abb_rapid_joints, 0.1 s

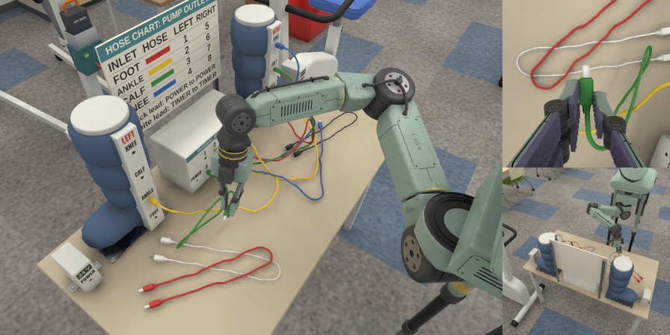R joints 51 108 -82 108 120 -83 -49, 667 98 196, -7 22 -97, 96 29 -1, 13. Torso joints 617. Base. Camera 340 479 913, 37 -54 -76, -81 -58 2
MoveAbsJ [51.3,107.7,-81.8,107.7,119.9,-83.3,-49.3], vmax, fine, tool0;
g_MoveTo 13.1;
Set_torso [617.5];
Set_base [0.0,0.0,0.0];

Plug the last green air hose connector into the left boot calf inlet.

MoveAbsJ [49.6,108.5,-81.3,106.8,116.2,-79.6,-24.4], vmax, fine, tool0;
g_MoveTo 6.3;
Set_base [-0.1,0.0,0.0];
